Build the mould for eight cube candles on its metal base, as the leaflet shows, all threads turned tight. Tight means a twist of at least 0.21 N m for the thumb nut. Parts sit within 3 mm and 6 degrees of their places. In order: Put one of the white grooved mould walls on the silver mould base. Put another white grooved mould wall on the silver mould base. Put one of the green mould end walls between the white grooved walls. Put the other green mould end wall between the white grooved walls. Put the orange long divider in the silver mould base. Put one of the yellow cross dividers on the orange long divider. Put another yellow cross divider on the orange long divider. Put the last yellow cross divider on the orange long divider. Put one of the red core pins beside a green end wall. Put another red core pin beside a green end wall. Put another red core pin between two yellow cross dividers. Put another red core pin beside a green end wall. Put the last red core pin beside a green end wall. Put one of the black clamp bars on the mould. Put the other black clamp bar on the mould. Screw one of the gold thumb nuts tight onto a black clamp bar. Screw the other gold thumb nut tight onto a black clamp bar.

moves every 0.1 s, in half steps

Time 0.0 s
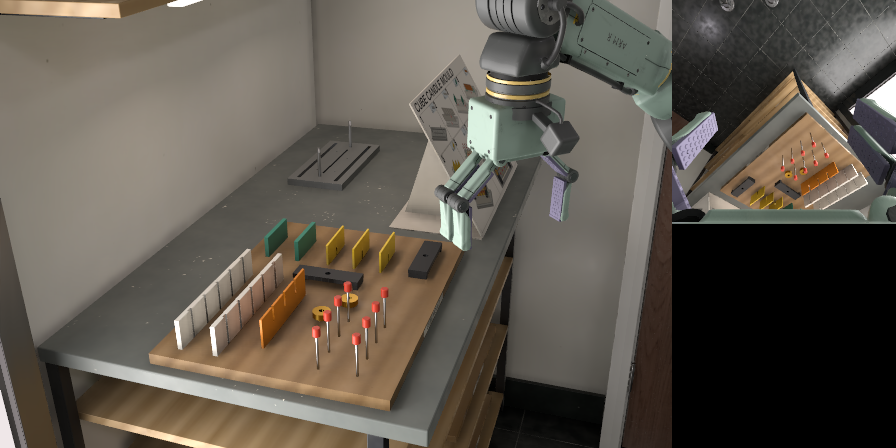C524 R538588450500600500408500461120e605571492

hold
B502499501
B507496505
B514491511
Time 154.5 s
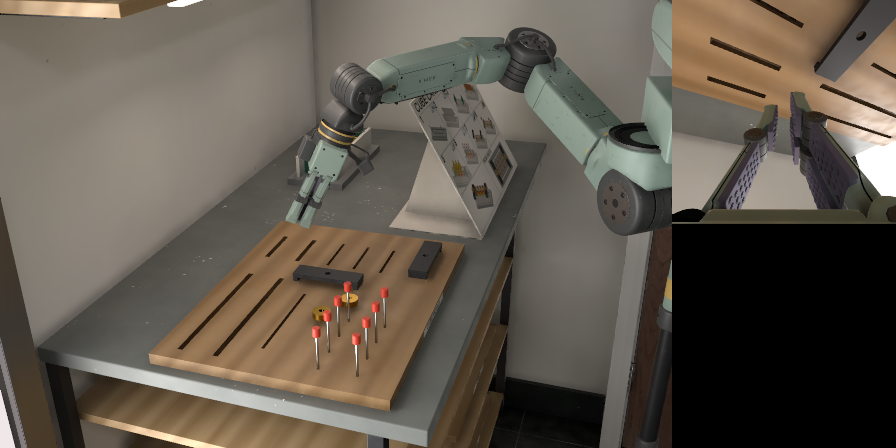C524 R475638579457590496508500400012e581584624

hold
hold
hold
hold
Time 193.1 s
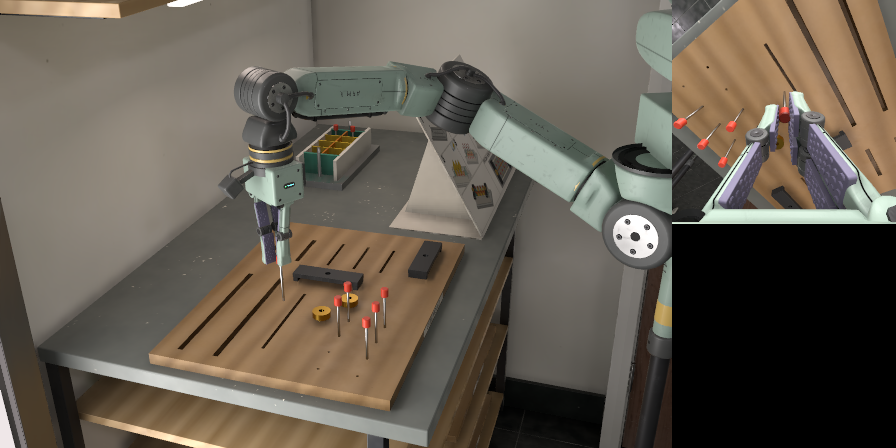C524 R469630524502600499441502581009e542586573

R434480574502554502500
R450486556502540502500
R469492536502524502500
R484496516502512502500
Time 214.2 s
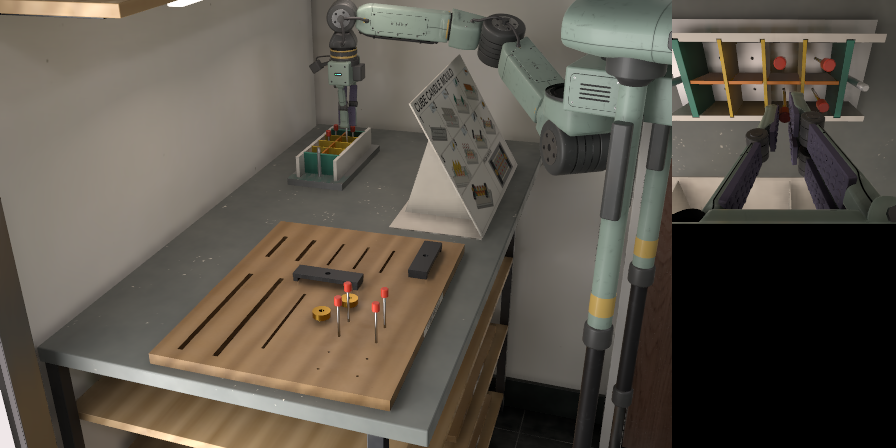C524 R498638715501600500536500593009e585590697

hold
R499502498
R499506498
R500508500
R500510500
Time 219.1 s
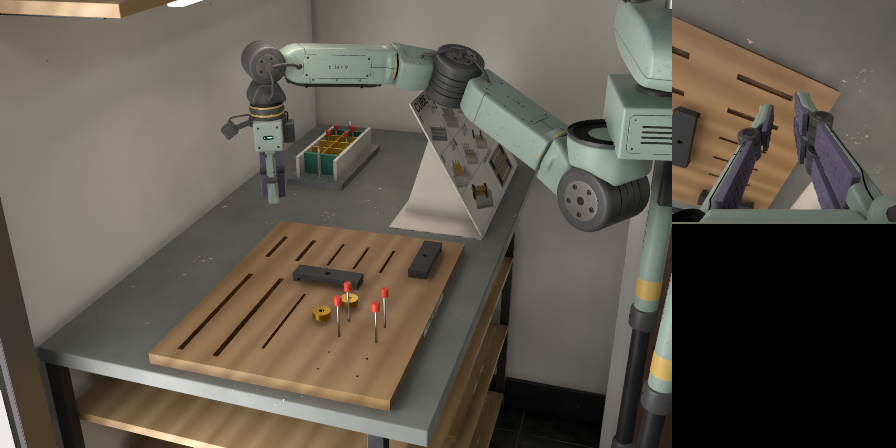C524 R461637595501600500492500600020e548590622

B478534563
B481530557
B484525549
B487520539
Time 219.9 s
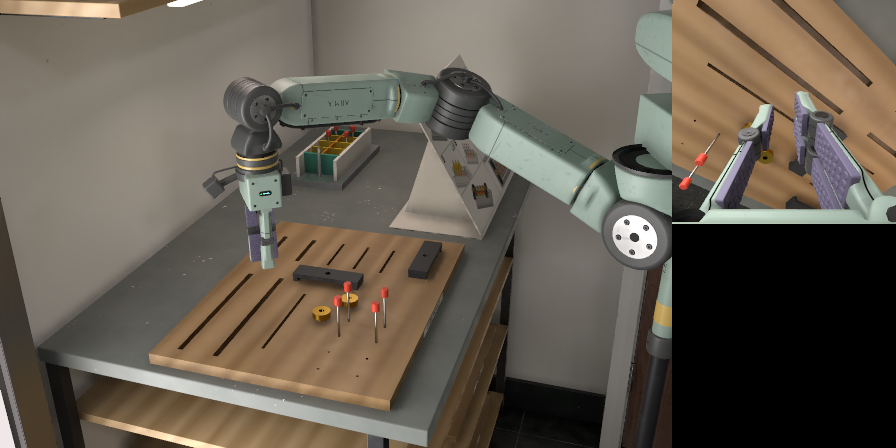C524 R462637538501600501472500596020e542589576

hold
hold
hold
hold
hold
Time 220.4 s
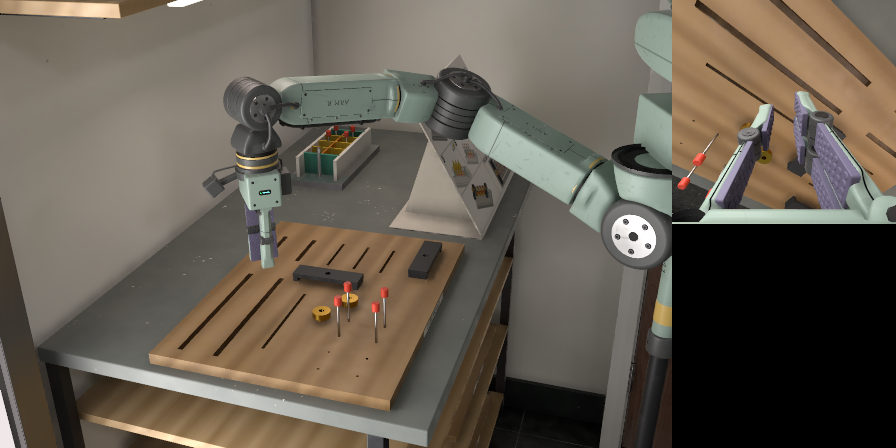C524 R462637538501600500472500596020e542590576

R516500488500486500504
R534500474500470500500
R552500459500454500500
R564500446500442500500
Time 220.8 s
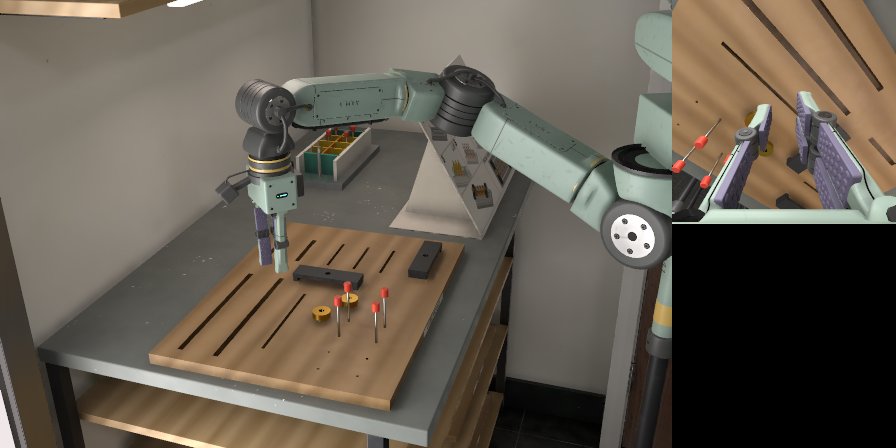C524 R469637533500600500453500588024e545589579

R573500441500434500500
R575500442498432500500
R570502443498436498500
R561502450500442498500
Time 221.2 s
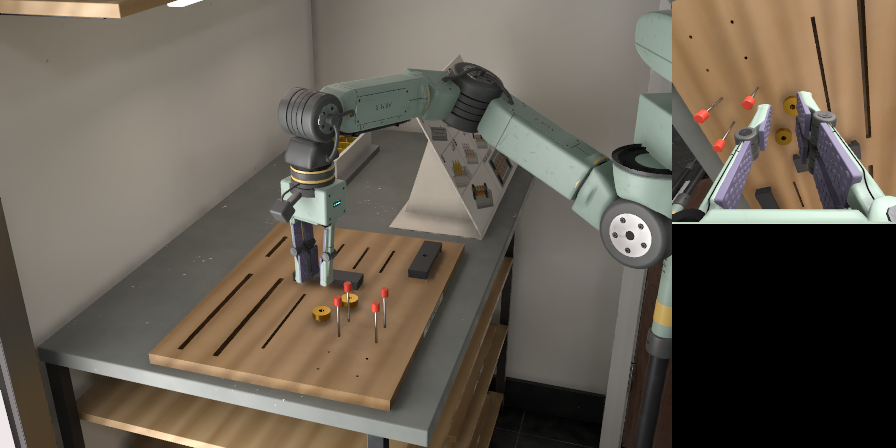C524 R485637521499600500417499556024e549589583

R541508465500456498500
R521512483498474498500
R509508493498486498500
R502502498
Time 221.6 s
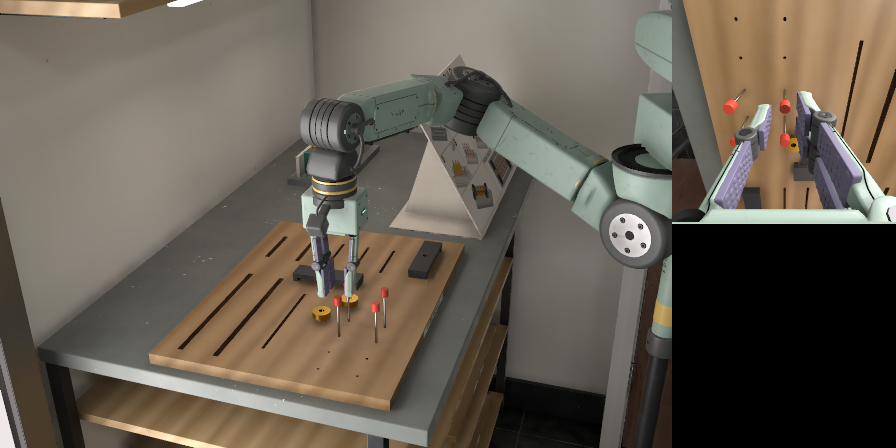C524 R491639516500600500406500535024e548591584

R500500500500500500500
hold
R498502502500500500495
R498512500
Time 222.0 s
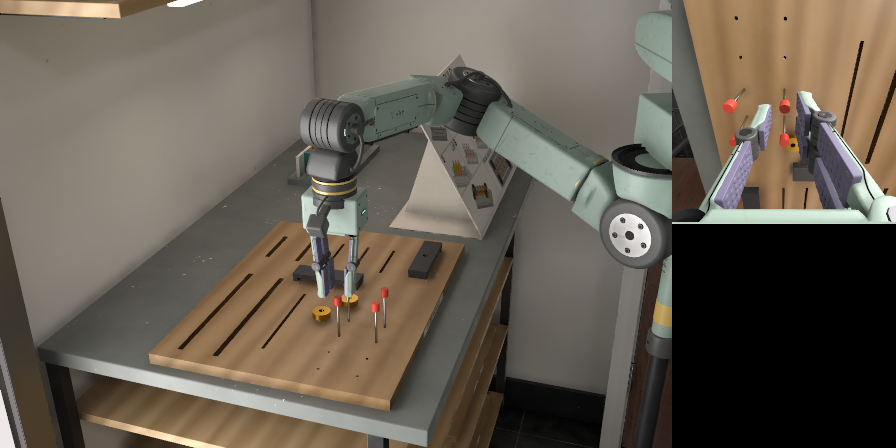C524 R491639516500600500406500534022e548591584

R500522500500502500500
R500524500
R500518500
R500510500
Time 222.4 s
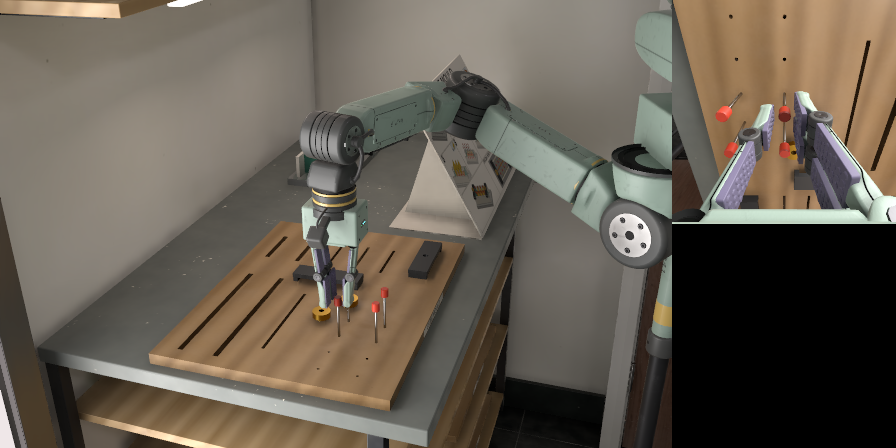C524 R491643516500600500406500535019e548593585

hold
R500500500
R500500500500500500481
hold
hold
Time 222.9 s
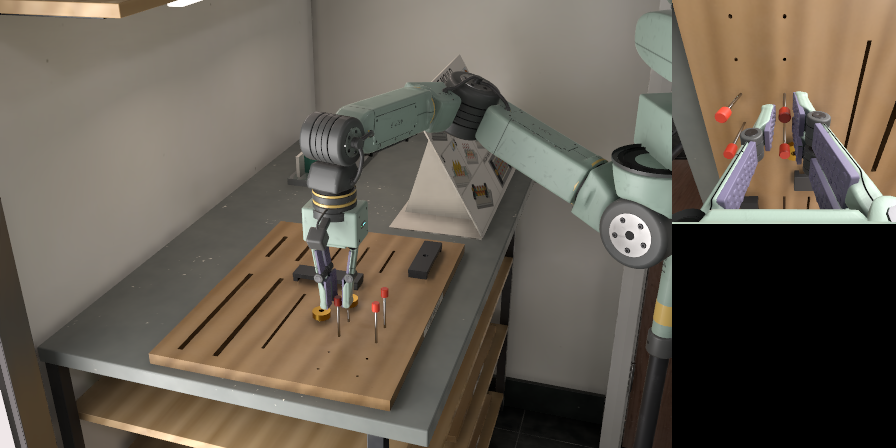C524 R491644516500600500406500535014e548593585

hold
hold
hold
hold
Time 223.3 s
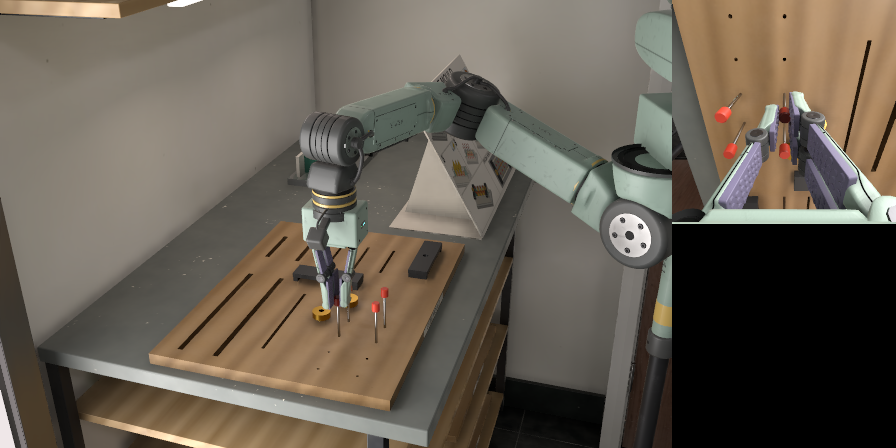C524 R491644516500600500406500535009e548593585

hold
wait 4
R498486502500502500500
R495470503500508500500
R482460514500524500500
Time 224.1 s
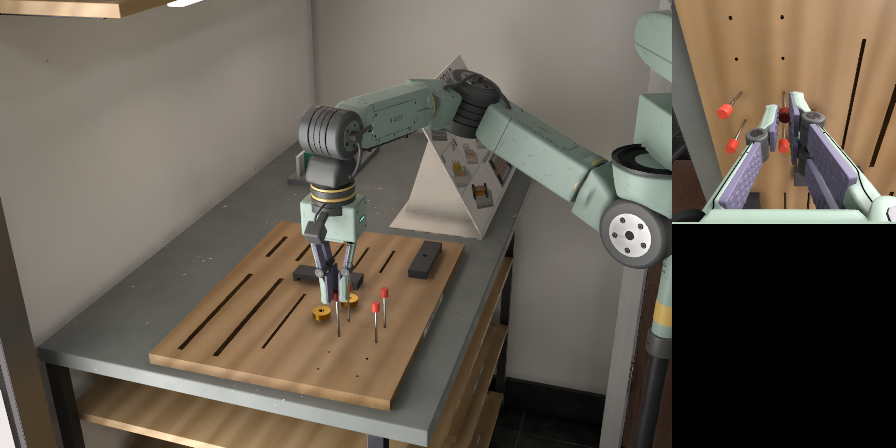C524 R490641516500600500407500538009e548592584

R462460525500540500500
R438464542500552500500
R420470556502560500500
R411472561502564502500
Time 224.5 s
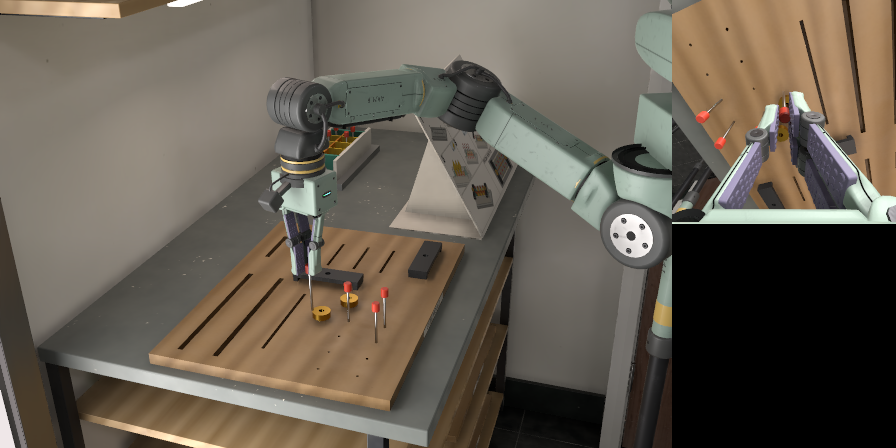C524 R478633524501600500427501569009e546587580

R413474559502562502500
R419476558502560502500
R426478552502554502500
R445484537502540502500
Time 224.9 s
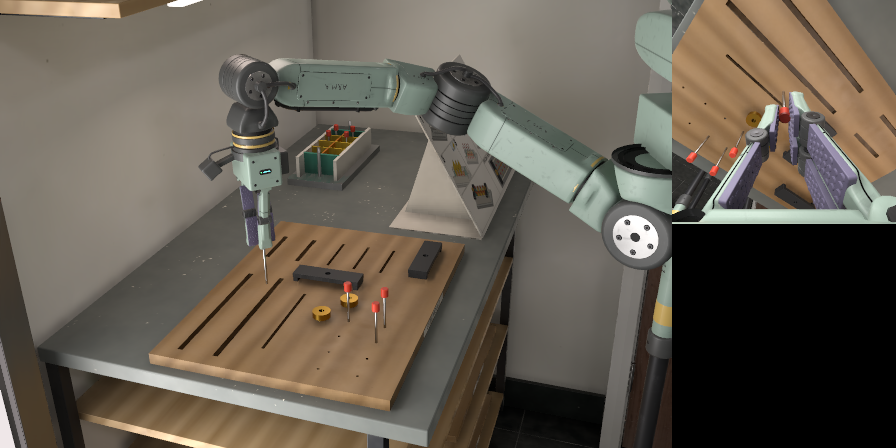C524 R460627536501600500464500593009e540586571

R463490523502526502500
R482496512502512502500
hold
hold
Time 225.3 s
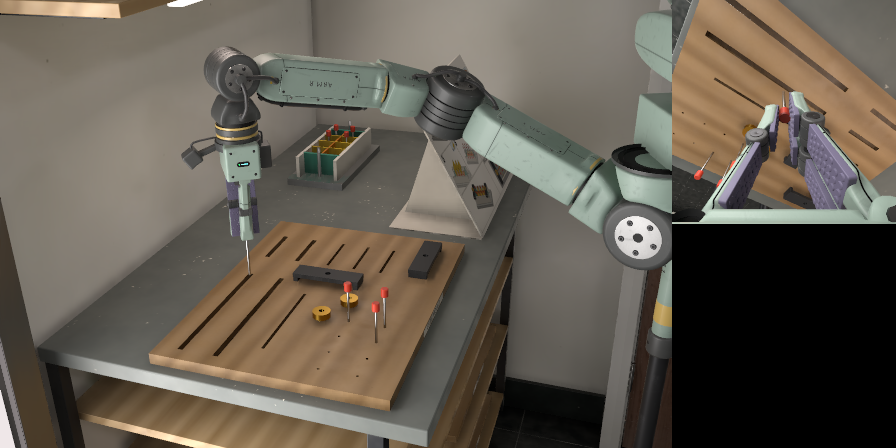C524 R455626539500600501475500597009e538586568

hold
R500500500 B500499499
B502497493
B506491483
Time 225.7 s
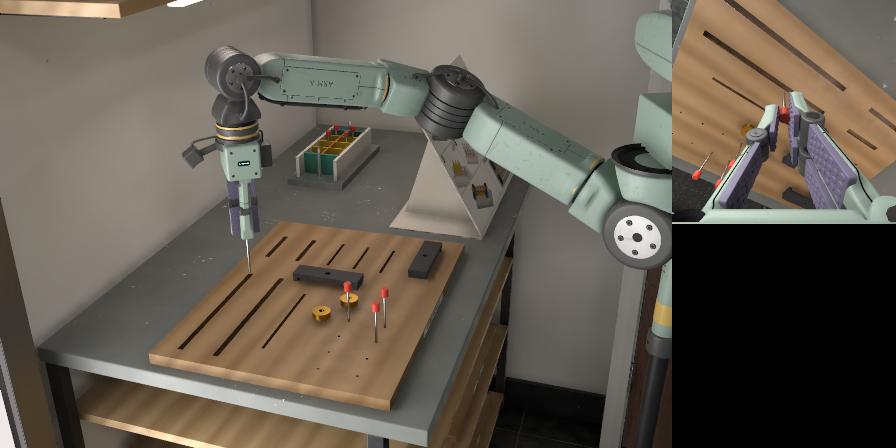C524 R455626541500600501476499597009e538586569

B510485470
B513479458
B515474448
B517469440
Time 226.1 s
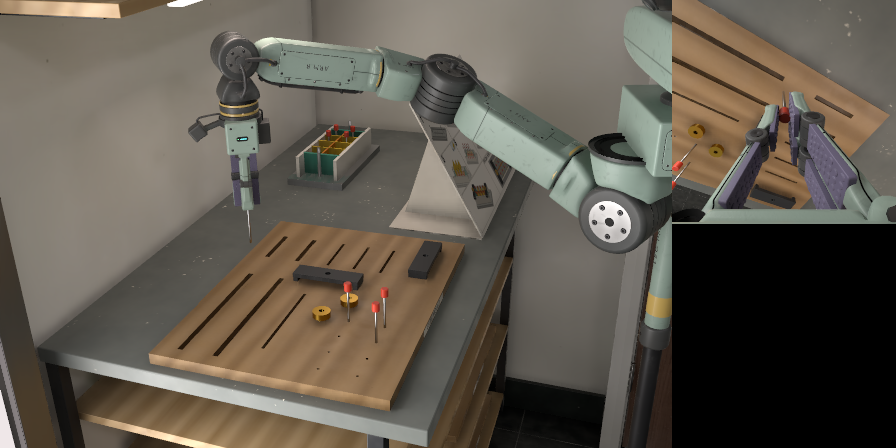C524 R453626575500600501488499599009e539586593

B519466434
B520464429
B521462426
B521463427
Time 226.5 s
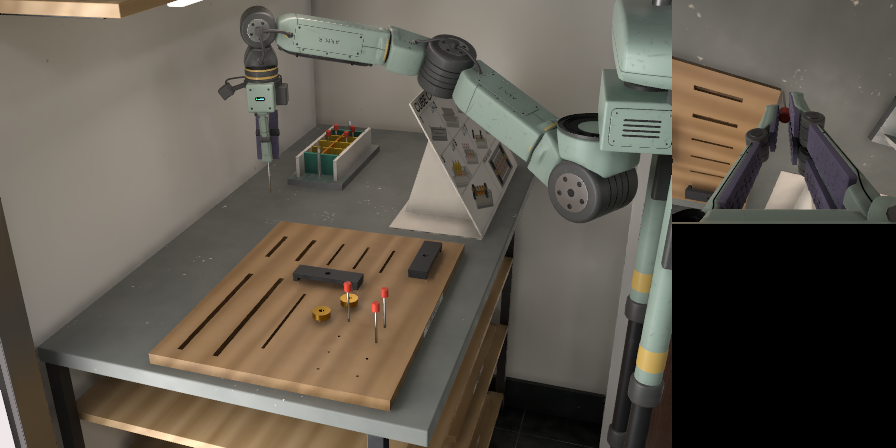C524 R459626634500600500509500600009e547587633

B520465430
B518467434
B516471444
B514476453
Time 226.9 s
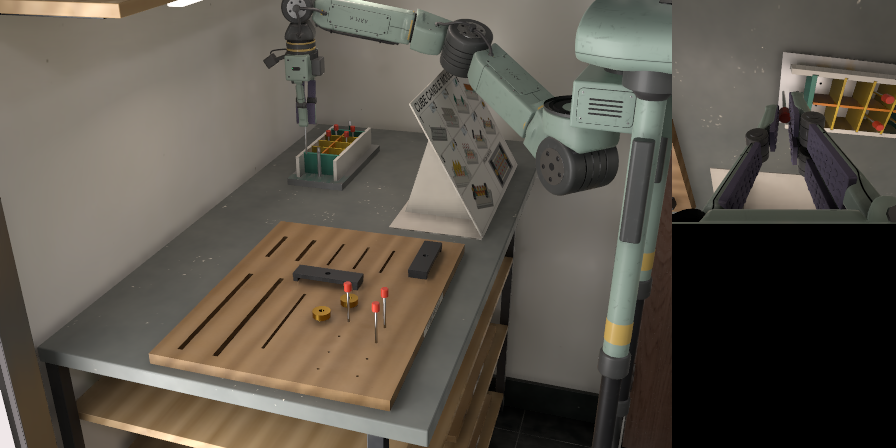C524 R474626683500600500527500596009e562587669

B511482462
B507488474
B504494487
hold
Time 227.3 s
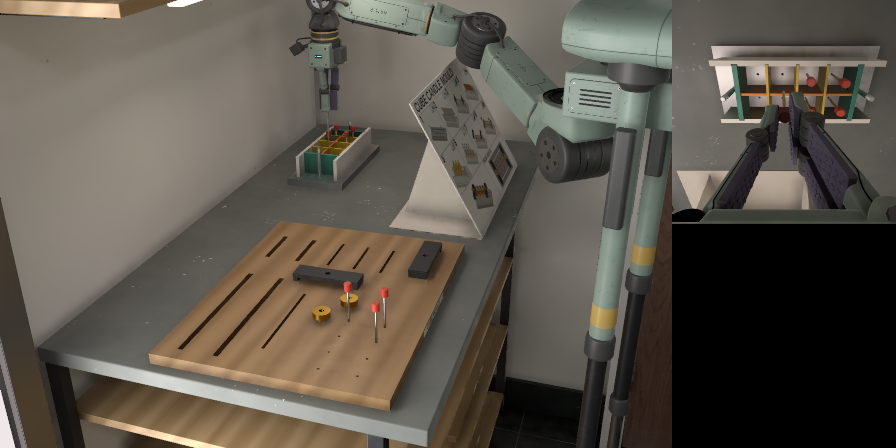C524 R487626708500600500536500593009e571587683

hold
hold
hold
hold
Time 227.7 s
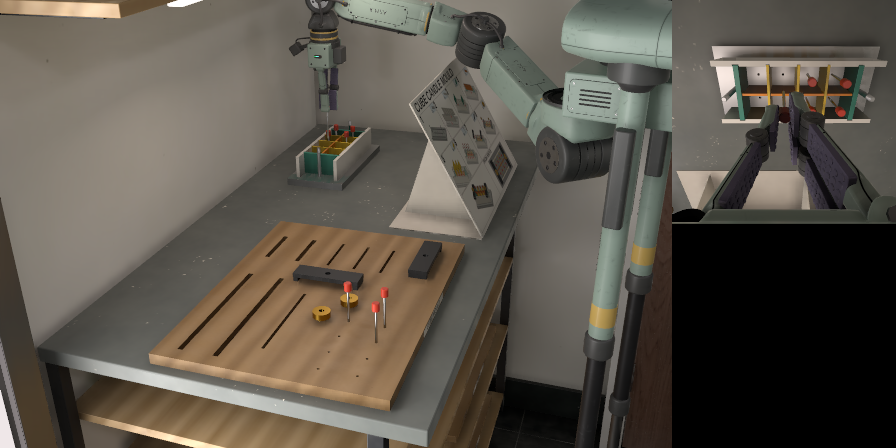C524 R487626708500600501536499593009e570586683

hold
hold
Re500490496
Re502474487
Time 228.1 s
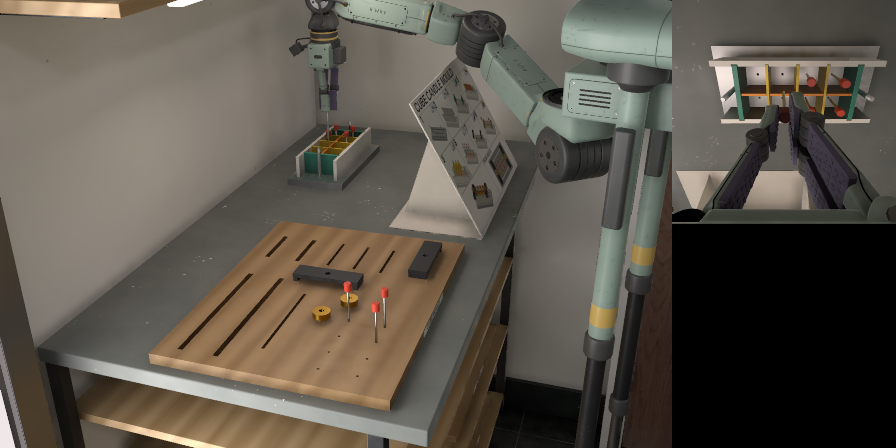C524 R487626708500600500536499593009e571586683

Re502466483
Re501466481
Re500466478
Re499472480
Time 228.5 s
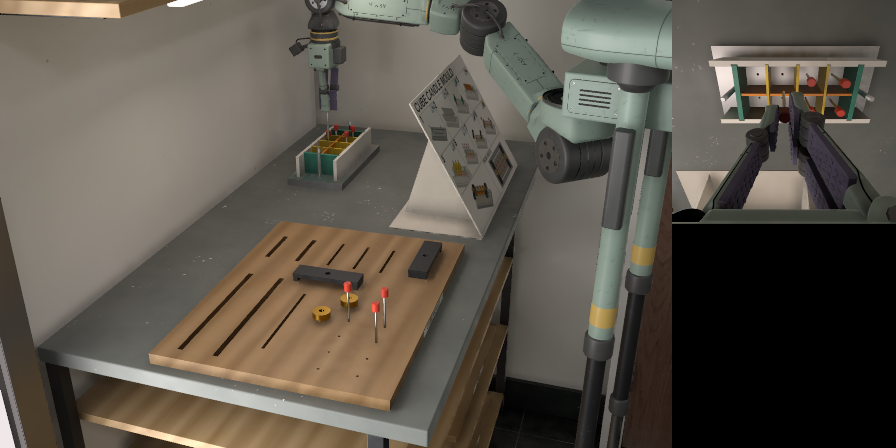C524 R487626708500600501536499593009e571578678

hold
hold
hold
R488512504
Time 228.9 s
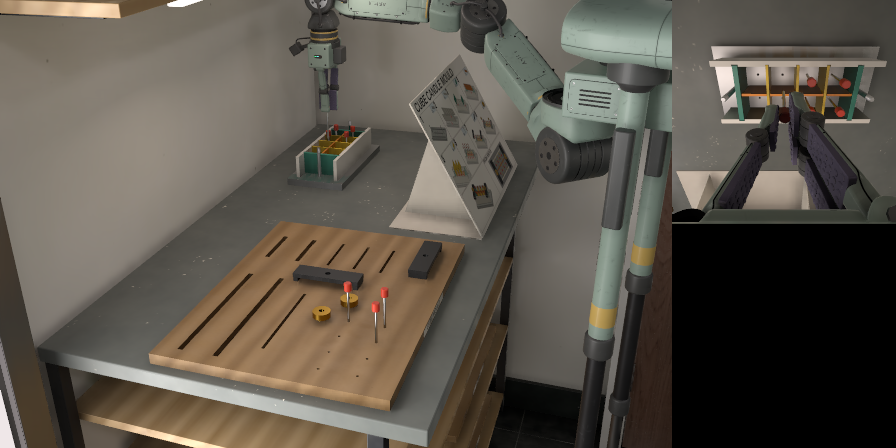C524 R486626708500600500536499593009e571577677

R479524507e477534512
R482544505499498498500e487548523
R492554502e501542524
R498544501e508530519
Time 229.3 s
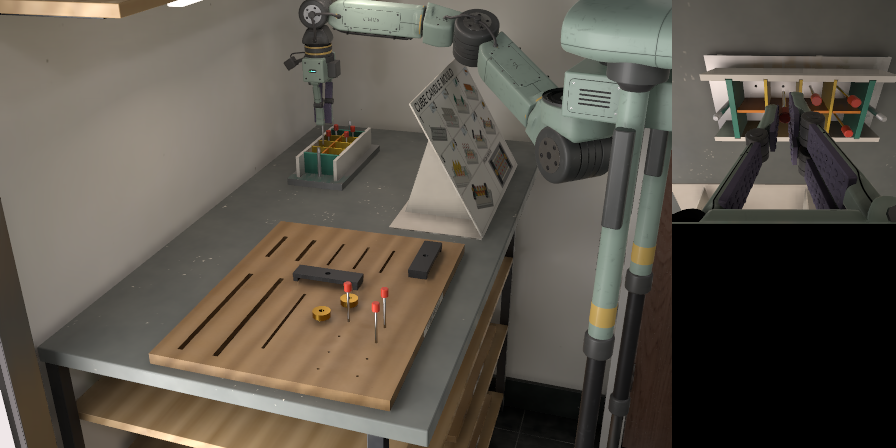C524 R483636709501600500536500593009e568585681

R499530498e508520511
R502514499e506512508
Re504504503
hold
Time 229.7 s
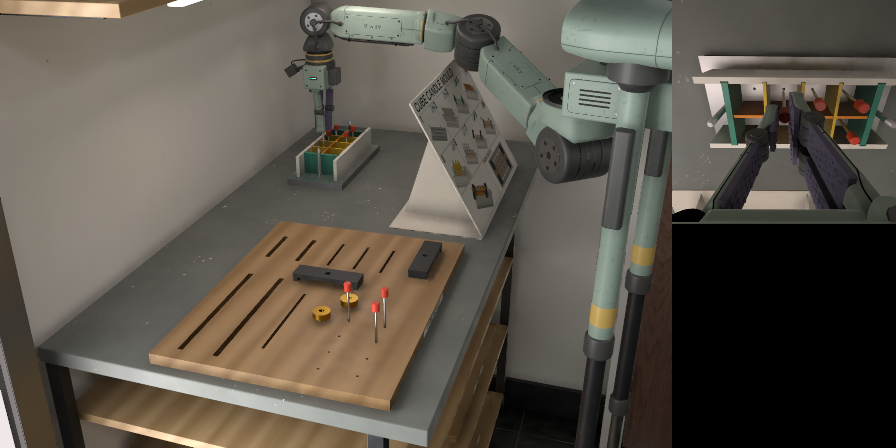C524 R484638709501600500535500593009e569588683

hold
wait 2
R498502501
R497504499
R497506499501500497500
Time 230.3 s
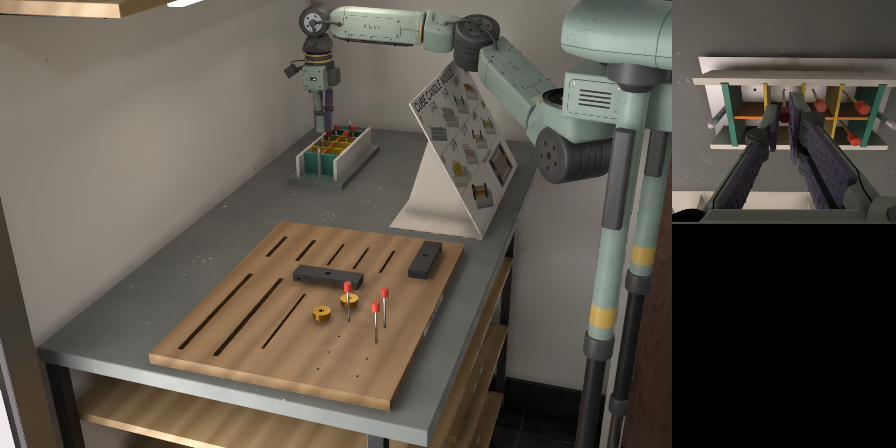C524 R483639709501600500535500593009e568588683

R500508500
R500510500
R500510500
R500510500
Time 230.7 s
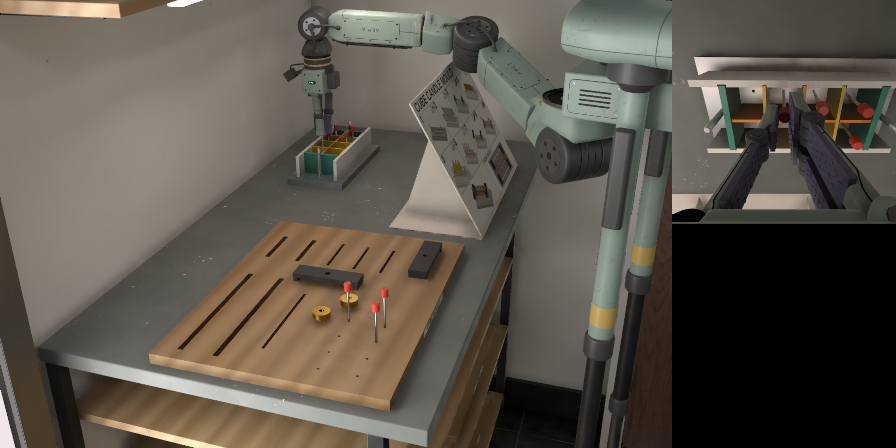C524 R483641709502600500535499593009e568589683

R500510500
R500510500
R500510500
R500510500
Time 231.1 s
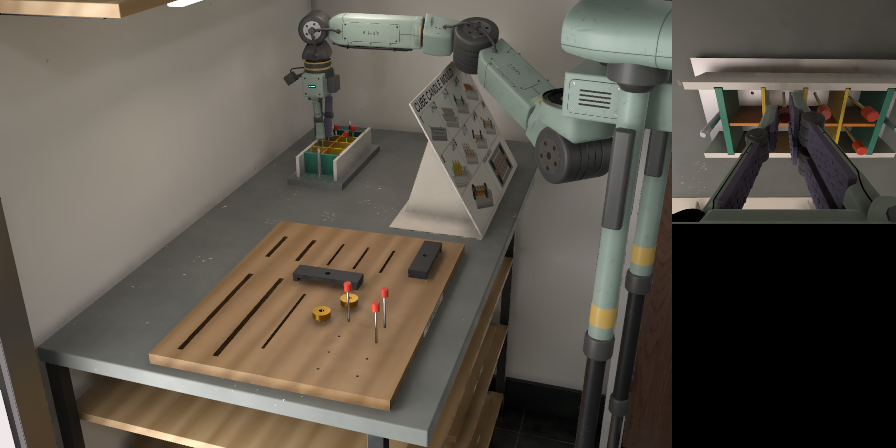C524 R483643709502600500536499593009e568589683

R500510500
R500508500
R500504500
hold
hold
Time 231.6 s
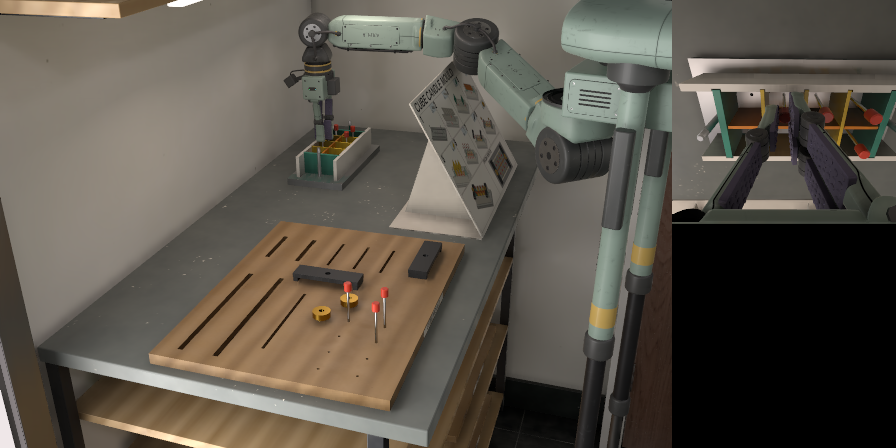C524 R483644709502600500535499593009e568590684

hold
hold
R499502498
hold
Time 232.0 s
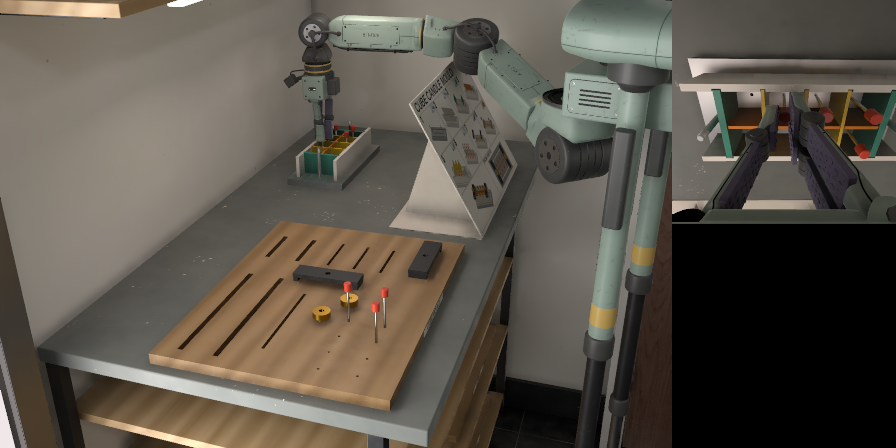C524 R483644709502600501536499593009e568590684

hold
R500502500
hold
R500502500500500500511
hold
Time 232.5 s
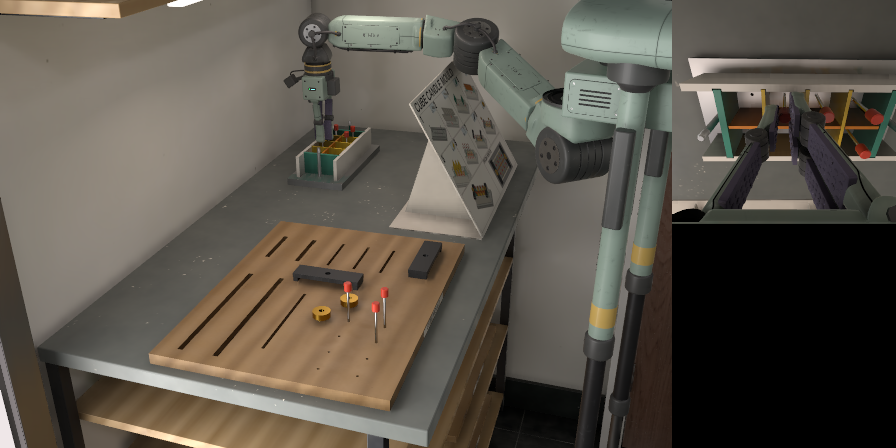C524 R483645709502600501535499594012e568590683

hold
hold
hold
hold
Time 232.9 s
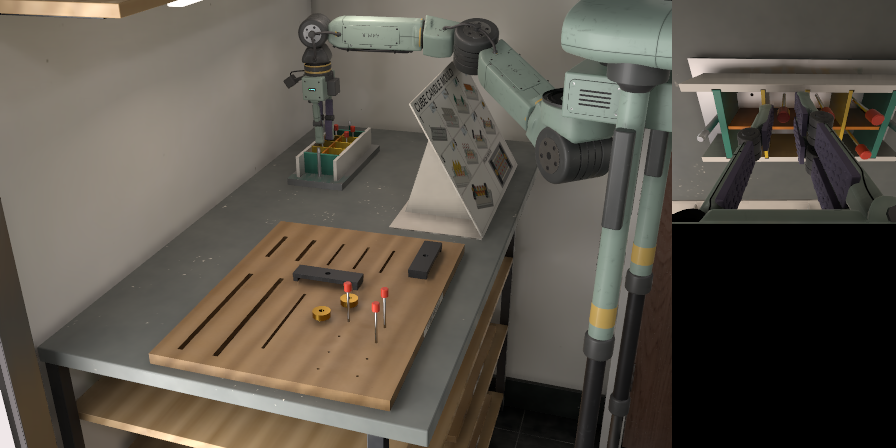C524 R483645709502600501535499594020e568590684

hold
R500482500
R500466500
R502464499
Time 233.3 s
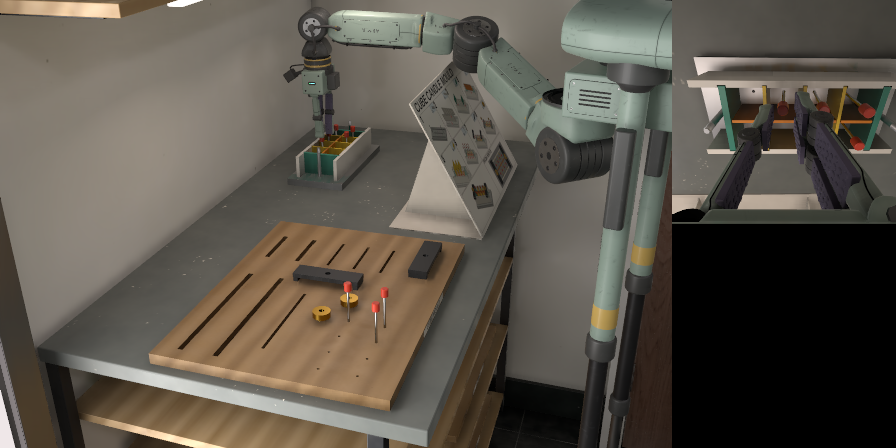C524 R483641709502600501536499593020e568589683

R500470500
R500482500
hold
hold
hold
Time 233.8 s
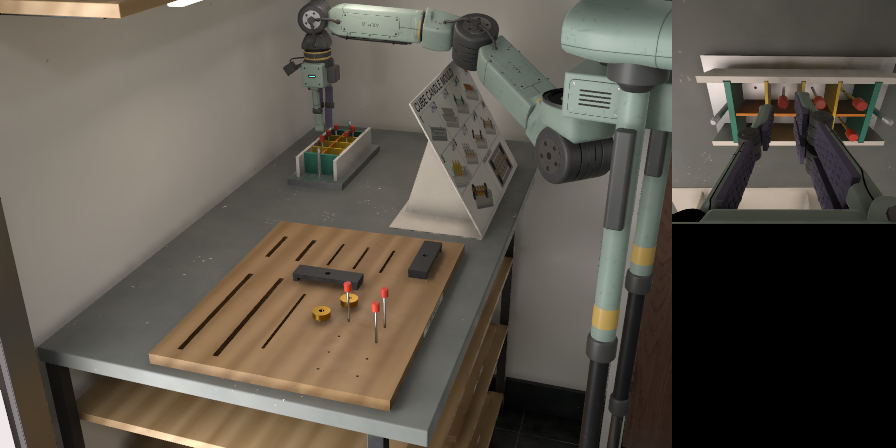C524 R483637709502600501535499593020e568587682

B498501503
B493504512
B486508524
B479512536
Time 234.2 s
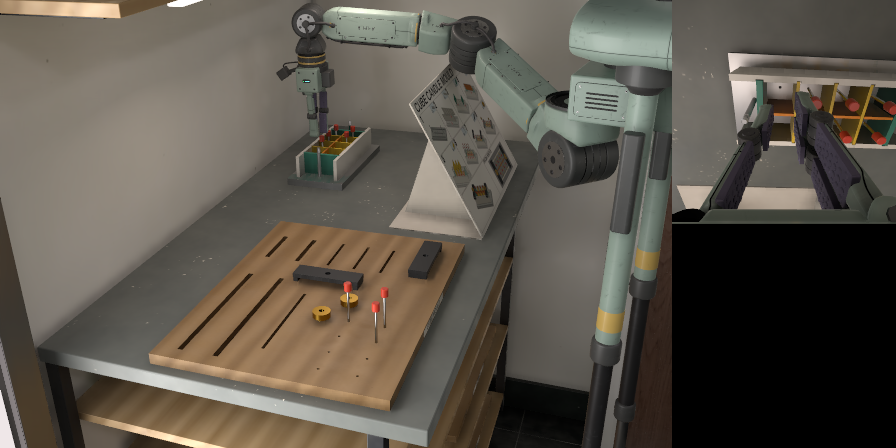C524 R479637696502600500531499595020e565587676

B472515547
B466518558
B462520564
B459521570
